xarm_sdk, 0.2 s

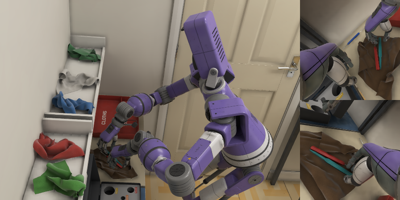R 541 -25 28, 0 0 -100, 75 66 0, 20, tips 15 29 124, 21 65 126, 4 64 125, -13 65 121. L 481 140 103, 0 0 -100, -97 25 0, 27, tips 15 -26 125, 21 -68 126, 4 -68 126, -12 -68 122. Base. Camera 472 1266 1305, -7 -80 -59, -100 1 9
right.set_servo_cartesian([541.4, -25.1, 28.0, 180.0, 0.3, 131.5])
right.set_gripper_position(181)
right.move_thumb(14.8, 29.0, 124.3)
right.move_index(20.8, 64.6, 125.6)
right.move_middle(3.7, 64.3, 125.0)
right.move_ring(-12.8, 65.4, 121.4)
left.set_servo_cartesian([481.3, 140.4, 102.5, 179.9, -0.1, -104.6])
left.set_gripper_position(243)
left.move_thumb(14.9, -25.6, 124.6)
left.move_index(20.8, -68.1, 125.6)
left.move_middle(3.8, -68.0, 125.5)
left.move_ring(-12.2, -68.2, 121.9)
base.move(0.0, 0.0, 0.0)

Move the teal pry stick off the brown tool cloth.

right.set_servo_cartesian([541.5, -25.1, 21.2, 180.0, 0.3, 131.5])
right.set_gripper_position(179)
right.move_thumb(14.7, 29.0, 124.3)
right.move_index(20.8, 64.4, 125.2)
right.move_middle(3.7, 64.0, 125.0)
right.move_ring(-12.8, 64.8, 121.4)
left.move_index(20.8, -68.0, 125.6)
left.move_middle(3.9, -68.4, 125.1)
left.move_ring(-12.1, -68.1, 122.0)
base.move(0.0, 0.1, 0.0)
